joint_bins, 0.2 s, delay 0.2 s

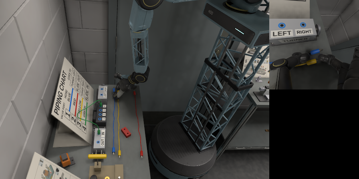R joints 4 88 -4 103 31 -43 88, 620 -197 12, 39 -45 -80, -54 -82 19, 24, tips 0 -25 157, 30 125 157, 0 23 160, -30 125 157. Torso joints 957. Camera 958 721 955, -34 -65 -68, -92 38 9

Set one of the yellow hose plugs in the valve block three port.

127 129 130 134 127 121 131 40 128 128 128 128 128 128 128 128 128 128 128 128 128
